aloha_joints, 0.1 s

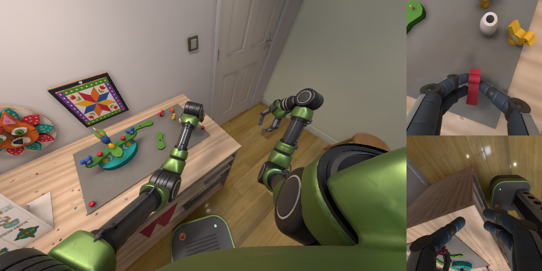R joints 44 27 109 45 -111 166, 488 -463 159, -2 34 -94, -100 -8 -1, 29, tips 0 -23 145, 12 23 146, -12 22 146. L joints -33 37 75 -2 -74 153, 663 -102 66, 20 25 -95, 60 -79 -8, 12, tips 0 14 146, 12 -14 147, -12 -14 147. Torso joints 571. Base. Camera 106 -22 718, 58 -15 -80, -26 -97 0
[-0.577, 0.651, 1.317, -0.028, -1.287, 2.667, 0.09, 0.000, 0.014, 0.146, 0.012, -0.014, 0.147, -0.012, -0.014, 0.147, 0.760, 0.476, 1.910, 0.780, -1.934, 2.893, 0.23, 0.000, -0.023, 0.145, 0.012, 0.023, 0.146, -0.012, 0.022, 0.146, 0.571, 0.000, 0.000, 0.000]

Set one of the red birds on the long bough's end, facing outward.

[-0.468, 0.646, 1.435, 0.041, -1.402, 2.569, 0.00, 0.000, 0.008, 0.143, 0.012, -0.009, 0.145, -0.012, -0.009, 0.145, 0.759, 0.476, 1.912, 0.779, -1.934, 2.894, 0.23, 0.000, -0.023, 0.145, 0.012, 0.022, 0.146, -0.012, 0.023, 0.146, 0.571, 0.000, 0.000, 0.000]
